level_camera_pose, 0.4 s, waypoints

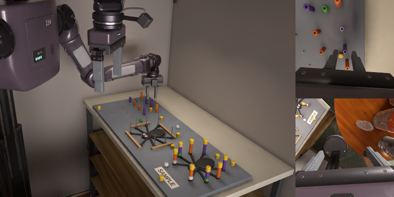R -83 247 671, 0 100 0, -24 0 -97, 110. L 49 658 1517, 0 100 0, 96 0 27, 34. Base. Camera 745, 2 40 91, 100 -4 0
R479562418500600500476500403110 L512665629500600500596500527034 B500500500

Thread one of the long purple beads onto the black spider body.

L512674629500600500596500527034
